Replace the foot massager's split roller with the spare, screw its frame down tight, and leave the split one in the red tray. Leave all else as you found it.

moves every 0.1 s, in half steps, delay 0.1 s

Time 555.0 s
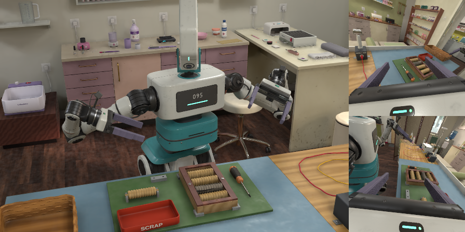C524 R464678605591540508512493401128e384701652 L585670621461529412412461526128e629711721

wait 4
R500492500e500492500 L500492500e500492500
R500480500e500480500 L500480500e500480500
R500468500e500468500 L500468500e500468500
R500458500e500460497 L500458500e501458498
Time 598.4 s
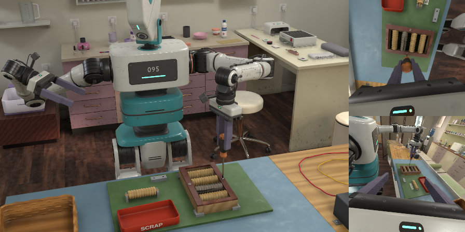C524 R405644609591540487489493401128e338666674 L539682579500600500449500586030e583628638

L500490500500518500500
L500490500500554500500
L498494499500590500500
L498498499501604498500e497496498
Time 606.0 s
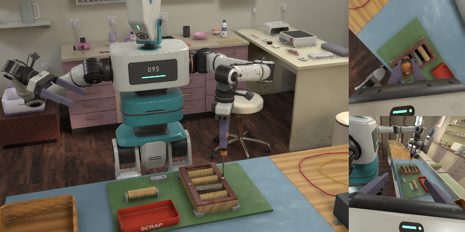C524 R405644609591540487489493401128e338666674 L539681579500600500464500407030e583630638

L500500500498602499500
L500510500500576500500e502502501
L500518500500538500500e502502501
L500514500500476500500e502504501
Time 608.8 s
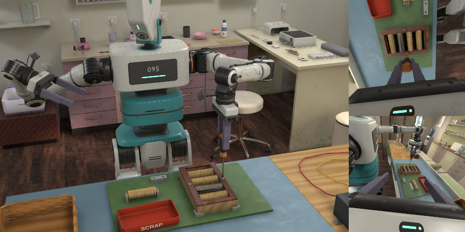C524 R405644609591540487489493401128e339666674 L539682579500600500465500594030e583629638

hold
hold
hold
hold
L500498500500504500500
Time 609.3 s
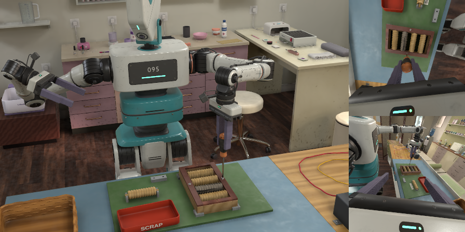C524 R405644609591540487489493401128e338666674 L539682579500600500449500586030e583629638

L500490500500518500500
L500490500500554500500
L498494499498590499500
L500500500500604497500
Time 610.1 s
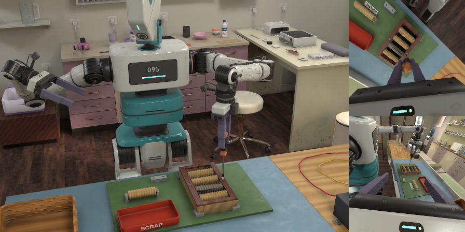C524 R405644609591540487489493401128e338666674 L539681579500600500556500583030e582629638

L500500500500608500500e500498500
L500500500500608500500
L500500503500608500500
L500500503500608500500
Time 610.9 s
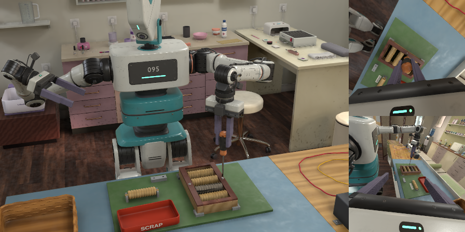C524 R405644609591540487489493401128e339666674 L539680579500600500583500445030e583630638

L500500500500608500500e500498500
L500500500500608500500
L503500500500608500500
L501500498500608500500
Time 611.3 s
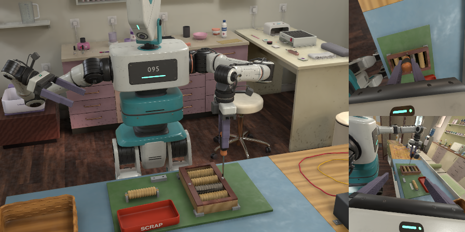C524 R405644609591540487489493401128e339666674 L539680579500600500516500401030e582631637

L500500500500608500500e500498500
L500500500500608500500
L500500500499604502500
L500510500500576500500
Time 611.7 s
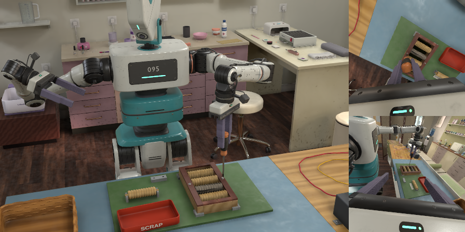C524 R405644609591540487489493401128e339666674 L539680579500600500430500429030e582631637

L500518500500536500500
L500512500500476500500
L502508501500422500500e500496500
L500508500500400500500e500494500
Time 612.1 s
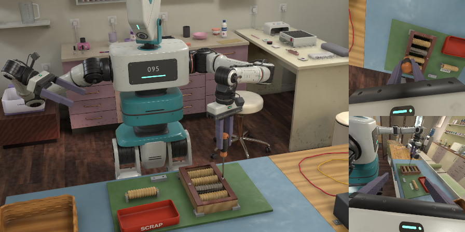C524 R405644609591540487489493401128e339666674 L539682579500600500425500434030e583633638

L500508500502396501500
L500508500500394500500
L500508500500394500500
L500508500500394500500
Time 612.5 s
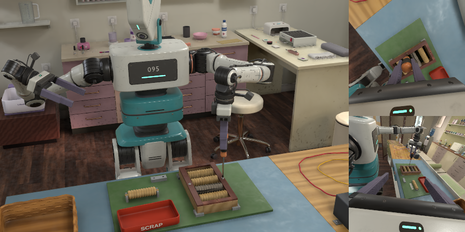C524 R405644609591540487489493401128e339666674 L539682579500600500494500400030e583632638

L500508500500394500500e500498500
L501508498500394500500e500498500
L501508498502394501500e500502500
L501508498500394500500e500500500
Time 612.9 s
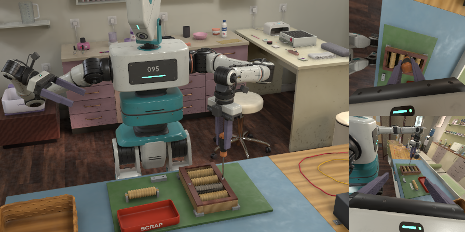C524 R405644609591540487489493401128e339666674 L539682579500600500567500426030e583632638

L500508500500394500500e500496500
L501508498500394500500
L501508498500394500500
L501508498500394500500
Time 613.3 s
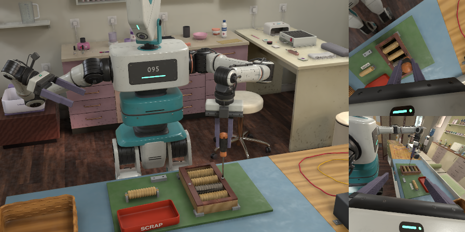C524 R405644609591540487489493401128e339666674 L539682579500600500600500496030e583631637

L501508498500394500500
L501508498500394500500e502498501
L501508498500396500500e502498501
L503508500500396500500e502502501
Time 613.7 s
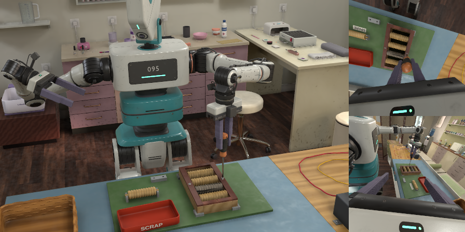C524 R405643609591540487489493401128e339665674 L539682579500600500573500568030e582631637

L503508500500394500500e504500505
L503508500500394500500
L501508498500394500500
L503508500500394500500
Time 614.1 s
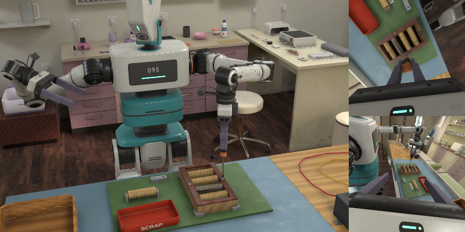C524 R405644609591540487489493401128e338666674 L539682579500600500503500600030e583630638

L502508501498402499500
L500508500498438499500
L501508498500476500500
hold
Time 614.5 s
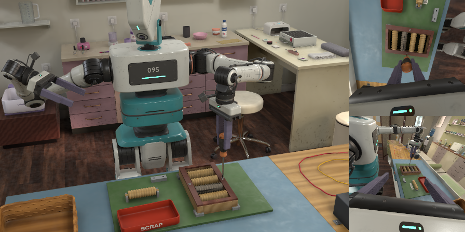C524 R405644609591540487489493401128e338666674 L539682579500600499451501587030e583631638

hold
L501498498500506500500
L501490498500518500500e498486499
L500490500498554499500
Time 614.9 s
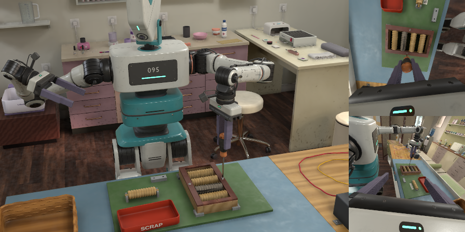C524 R405644609591540487489493401128e338666674 L539682579500600500451500587030e583631638

L499494502498590499500
L500500500501604498500
L498500499501608498500
L499500502500608500500e500498500
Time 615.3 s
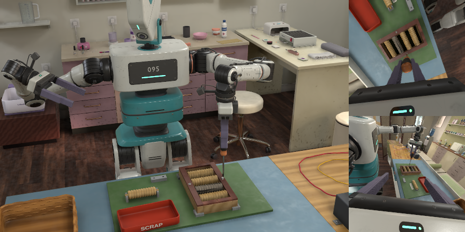C524 R405644609591540487489493401128e339666674 L539680578500600500517500598030e583630638

L499500502500608500500
L500500500500608500500
L500500500501608498500
L500500500501608498500e498498499
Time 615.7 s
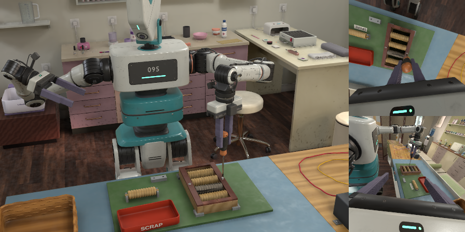C524 R405644609591540487489493401128e338666674 L539680579500600500585500553030e583630638

L499500502500608500500
L499498502500608500500
L502500501500608500500
L500500500500608500500e500498500
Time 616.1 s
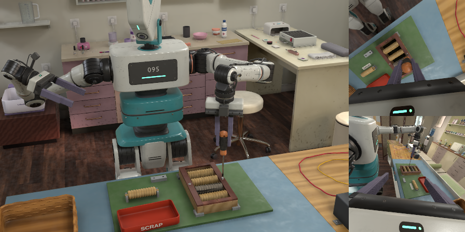C524 R405644609591540487489493401128e338666674 L539680579500600500596500473030e582631637

L500500500500608500500
L502500501500608500500
L502500501500608500500
L500500500498608499500e500496500
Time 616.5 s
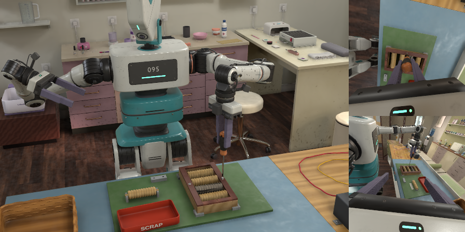C524 R405644609591540487489493401128e338666674 L539680579500600500545500411030e583631637

L500500500498608499500
L502500501500608500500
L503500500500608500500
L501500498500608500500
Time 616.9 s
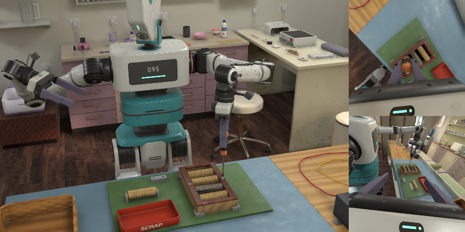C524 R405644609591540487489493401128e338666674 L539680579500600500464500407030e583632638

L500502500500604500500e500498500
L500510500500576500500
L500516500500544500500
L500512500500520500500
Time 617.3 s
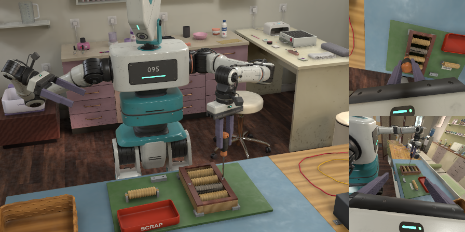C524 R405644609591540487489493401128e338666674 L539682579500600500415500448030e583632638

hold
hold
L500508500500454500500
L500508500500410500500
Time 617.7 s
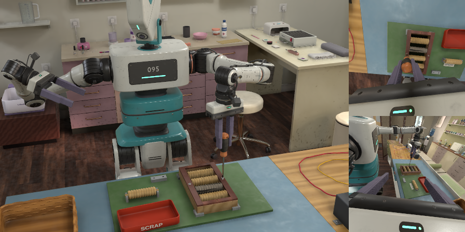C524 R405644609591540487489493401128e339666674 L539682579500600500412500453030e583632638

L500508500500396500500e500498500
L500508500502396501500e500496500
L500508500502396501500
L500508500500394500500
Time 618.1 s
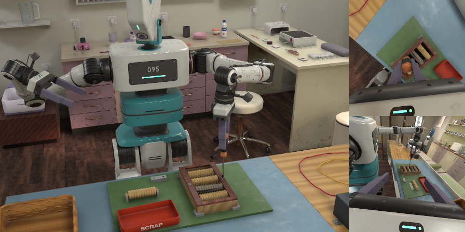C524 R405644609591540487489493401128e339666674 L539682579500600500474500403030e583632638

L500508500500394500500
L500508500500394500500
L500508500500394500500e500496500
L501508498500394500500
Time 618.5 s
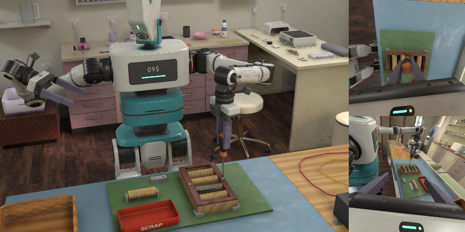C524 R405644609591540487489493401128e338666674 L539682579500600500551499414030e583633637

L501508498500394500500
L501508498500394500500
L501508498500394500500
L501508498500394500500e500498500
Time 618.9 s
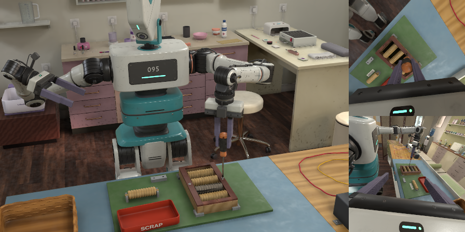C524 R405644609591540487489493401128e338666674 L539682579500600500597500476030e582632637

L501508498500394500500e504496505
L501508498500394500500e502498501
L501508498500394500500
L501508498500394500500
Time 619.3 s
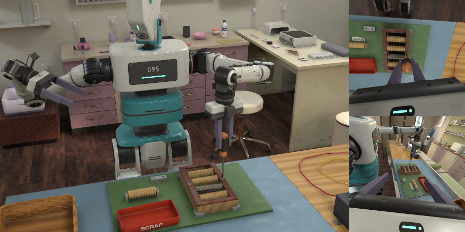C524 R405643609591540487489493401128e338666674 L539682579500600500585500552030e582631637

L501508498500394500500
L503508500500396500500
L503508500498396499500e502498501
L503508500498394499500e502496501
